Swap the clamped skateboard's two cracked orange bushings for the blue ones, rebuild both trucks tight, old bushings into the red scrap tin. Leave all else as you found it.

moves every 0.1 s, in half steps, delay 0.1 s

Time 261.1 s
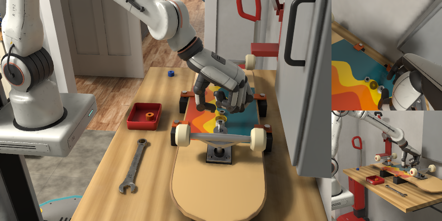C530 R533622449500600500598500483017t524540654i524594656m509561605r486557594l469555584e413515486

R494530501
R496536500
R496536500
R496526500
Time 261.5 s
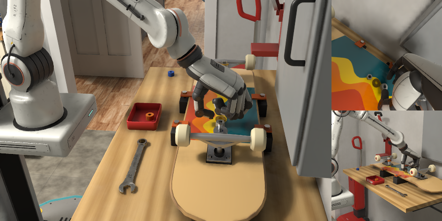C530 R533628449500600500598500483018t524538655i524595656m509562605r486557594l469555584e415515485

R498514501
hold
hold
Ri499501501
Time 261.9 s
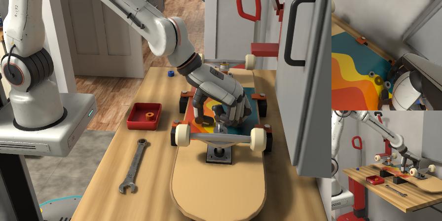C530 R533632449500600500598500483018t524538655i525594656m509562605r486557594l469555584e416516484

hold
Rt500506500i500496501
R497498499t500505500
R497498499i501495500
R498498501t501502500i501495500
Ri500495500
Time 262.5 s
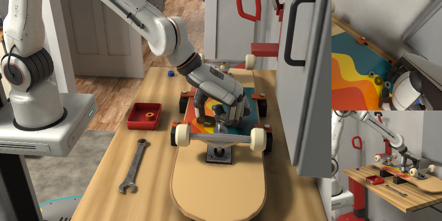C530 R533632449500600500598500483011t524543655i525590657m509561605r486557594l469555584e416516484

Rt500502500i500495500
Rt500503500i501495500
Rt500499499i500499499
Rt500502498i500498498m500500498r500500498l501501498
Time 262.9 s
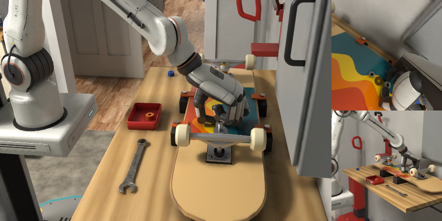C530 R533631449500600500598500483007t524545655i525586657m509561605r486557594l469555584e416516484

Rt500503498i500497498m500500495r500500496l501501496
R497488499t501504499r500500496
R497468499t501504499i501496499m500500495r500500496l501501496
R497446499m500500496r500500496l501501496
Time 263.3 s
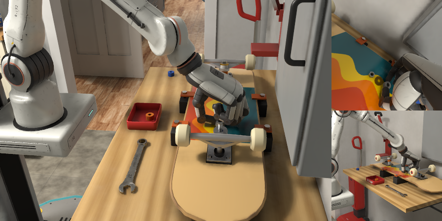C530 R533631449500600500598500483007t524545654i525585656m509562601r486557590l470556581e416515484

R497432499m500500496r500501496
R497426488502500499500t500504499i500496499m500500496r500501496l500501497
R494426472506500499500m500500496r500501496l500501497
R491438449513500499500m500500496r499501496l500501497
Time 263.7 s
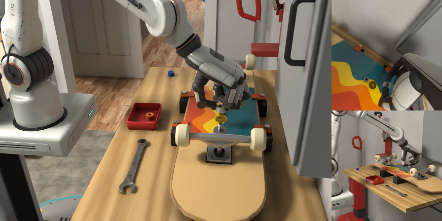C530 R532616448501600501598499482007t524545654i525585657m509562595r486558585l470558576e410514486

R489458429516500497500m500501496r499501497l500501497
R487474414519500498500
R486482408521500498500t501505499m500502498r500502498
R488496416518500497500
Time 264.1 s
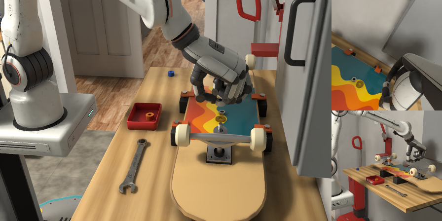C530 R530607433502599513598500483007t524545654i525585657m509563590r486558581l469559573e414516479

R489514435512500497500
R491520460506500499500i501495498r499502499
hold
R497502499
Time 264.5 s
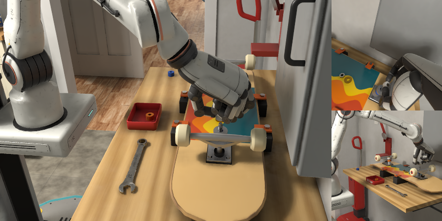C530 R528609421503598521599500483007t524546655i525585657m509564589r486560580l469559573e417518473

hold
hold
R499508503497500499500
R498518505
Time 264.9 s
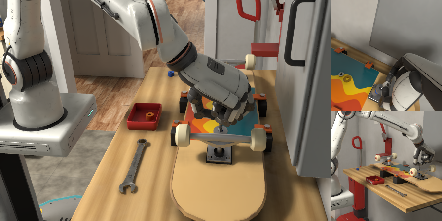C530 R528610421503598521598500483007t524546655i525585657m509564589r485561580l469559572e417518473

R499520507
R501518506
R501526506
R500532509
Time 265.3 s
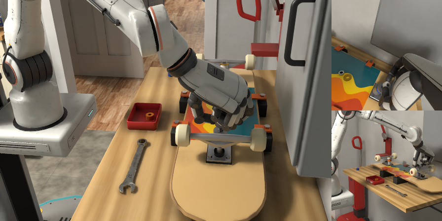C530 R529615422504598520599500483007t524546655i525585657m509564589r485561580l469559572e418518472

R499522507
hold
hold
Rt501503499i501497499
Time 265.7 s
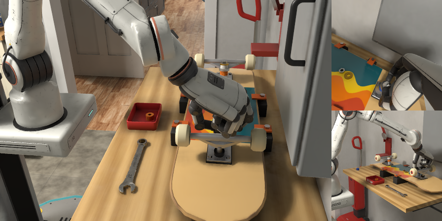C530 R529619423504598520599500483007t525546655i525585657m509564589r485561580l469559572e419519472

Rt500501500i500499500
Rt500499500i500501500
Rt500499500
R498500501t500498500i500502500
Rt500497500i500502500
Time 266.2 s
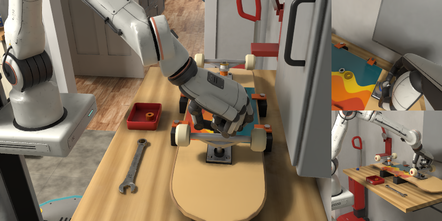C530 R529619423504598520599500483010t525544655i525586657m509564589r485561580l469559572e419519472

Rt500494500i499507500m500499502r500499502l500499502
Rt499494499i498510499m500499508r500500505l501497504
Rt500497500m500497510r500499506l501497507
Rt500499500i500503500m500499510r501495506l501499505
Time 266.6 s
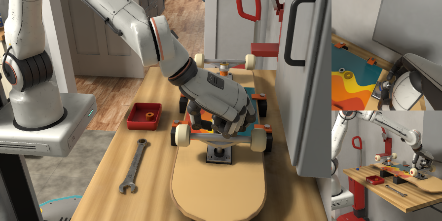C530 R529619423504598520599500483020t524538654i524596656m509562597r485560584l469556577e419519472

R498494501i500499500m500500508r501496506l501500503
R497478497r500499506l501500502
R497462497r500501505l500500502
R502452519494500501500m500500501r500500503l500500502
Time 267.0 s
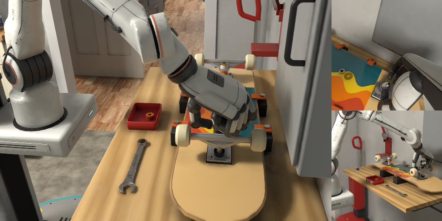C530 R529615422504598520598500483020t524538655i524595656m509562604r486557592l470556581e418518473

R507458551488500503500r500500502l500500503
R511472585484500503500
R513488601482500503500l501500502
R515502605482500503500
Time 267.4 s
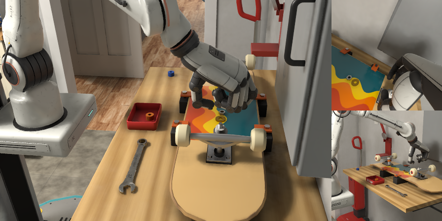C530 R531609437502600509598500482019t524538655i524595656m509562605r486557594l470556584e412515483

R513514597484500503500
R511536580488500503500
R508552560
R507552536
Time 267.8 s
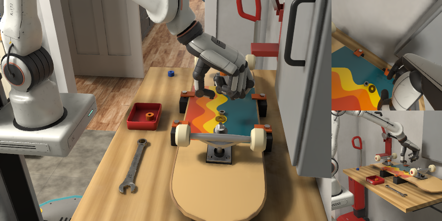C530 R534616454500600500598500482019t524538655i524595656m509562605r486557594l470556584e410514488

R503540523
R498524512500500500500
hold
hold
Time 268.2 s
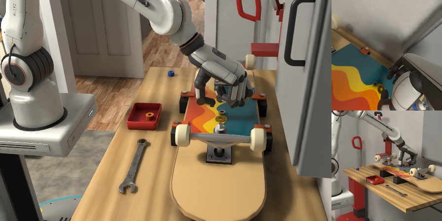C530 R535622457499600500598501482019t524538655i524595656m509562605r486557594l470556584e412514488

hold
hold
hold
R497510499t500499500i500501500
R497524499
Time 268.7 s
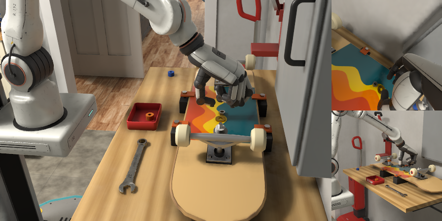C530 R535623457500600500598500482020t524537655i524596656m509562605r486557594l470556584e412514488

R495538498
R495542498
R496534500
R498518501
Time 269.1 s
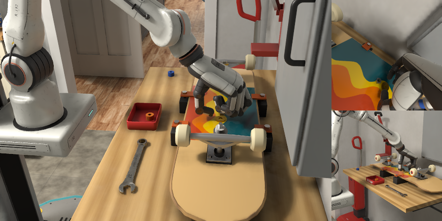C530 R534630457499600500598501482021t524537655i524596656m509562605r486557594l470556584e415515487

R497508499499500498500
hold
hold
R498498501t500504500i500498501
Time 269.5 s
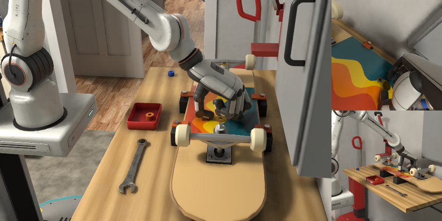C530 R534632457500600500598500482021t524537655i524596656m509562605r486557594l470556584e416515486

Rt500506500i500496501
hold
Ri500495500
Ri500495500
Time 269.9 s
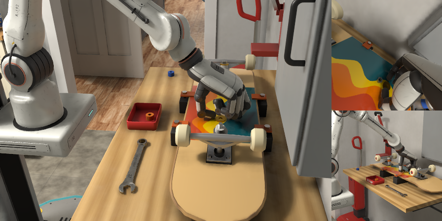C530 R534632457500600500598500482013t524542655i524592656m509562605r486557594l470556584e416515486

Rt500501500i501495500
Rt500502500i500495500
R497498499t500503500i500495500
Rt500504500i500495500
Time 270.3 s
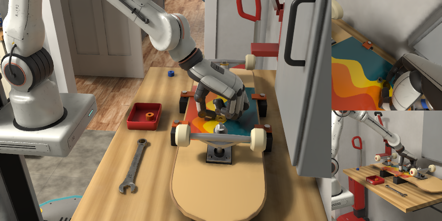C530 R534632457500600500598500482009t524544655i525587656m509562605r486557594l470556584e416515486

R497494499t500500499i500499499
R498478501t501502498i501498498m500500498r500500498l500500499
R498454501t501504497i501496497m500499495r500500496l500500496
R499428498r500500496l501500496
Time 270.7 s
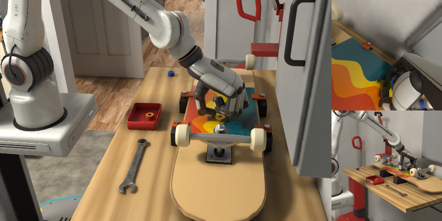C530 R534629457500600500598500482009t524544655i525586656m509562604r486557593l470556584e415515487

R496416491502500499500t500505499i500496499m500500495r500500496l501501496
R495418467506500499500m500500495r500500496l501501496
R490432441511498500500m500500496r500500496
R488454416514498498500t500505498i501495498m500500496r500501496l500501497
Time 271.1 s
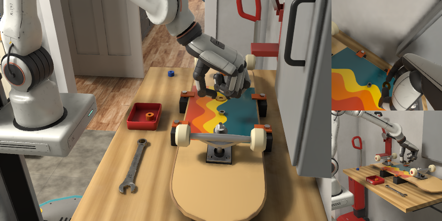C530 R533611451501600503598500483008t524544655i525586657m509561596r486557587l470557578e409513487

R484476402518500497500m500500496r499501496l500501497
R483488396518500497500m500500496r499501496l500501497
R483492396516500497500m500501497r499501496l500501497
R485506415513502499500
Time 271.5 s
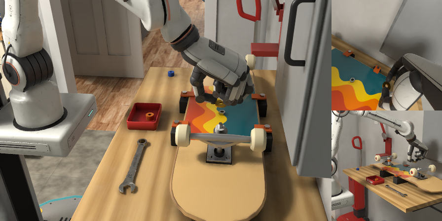C530 R530607430503599516599500483008t524544655i525586657m509561591r486558582l469558574e414516478

R488518438508502499500m500502498r500502498l500501498
R493516468504500498500
hold
Rm500501499r499502499
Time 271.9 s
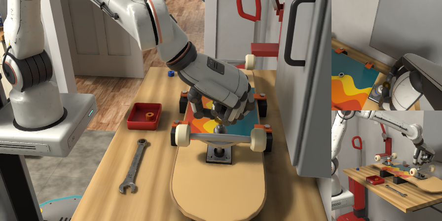C530 R528610421504598521599499483009t524544655i525586657m509563589r486559580l469559572e417518473

hold
R498500501
R498508501506500499500
R499514503514500496500
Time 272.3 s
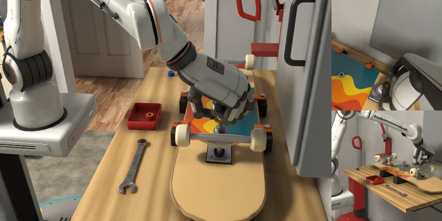C530 R528610421504598521599500483009t524544655i525586657m509564589r485561579l469559572e417518473

R499516503
R497514503504502498500
R499516507
R498518505
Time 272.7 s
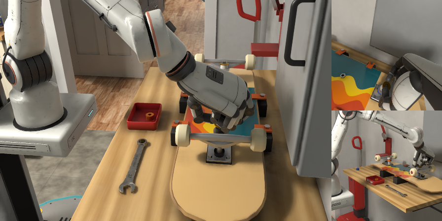C530 R529614422506596527598499482009t524544655i525586657m509564589r485561579l469559572e419519471

R499510503
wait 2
Rt501503498i501496498
Rt500501500i500499500
Rt500499500i500501500
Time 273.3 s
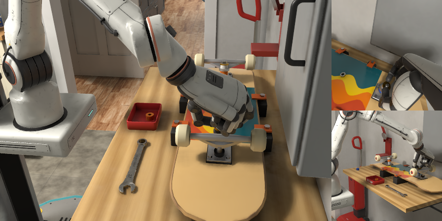C530 R529616423506596527598499482010t524544655i525586657m509564589r485561579l469559572e419519471

Rt500499500i500502500
Rt500498500i500503500
Rt500494500i499508500m500498507r500499502l500499502
Ri499508500m500499508r500497509l501497507
Rm500499508r500498506l501498505
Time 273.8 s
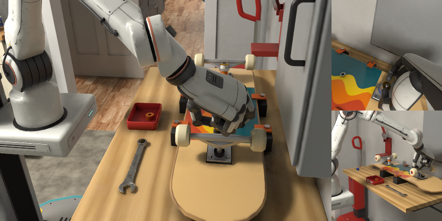C530 R529616423506596527598499482018t524539655i525594657m509563595r485559583l469558575e419519471

Rm500500508r500499504l501498507
Rm500499508r501498505l501499506
Rl501499506
Rr500499504l501500503
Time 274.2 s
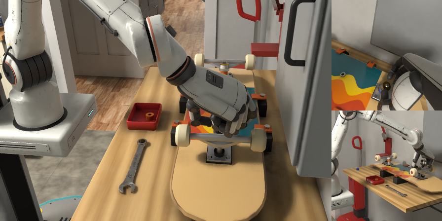C530 R529616423506596527598499482020t524537655i524596657m509562604r486556590l470556583e419519471

R498496501m499500501r500500503
R497482499l500500501
R498466501m500500501r500501502
R503464532494500501500
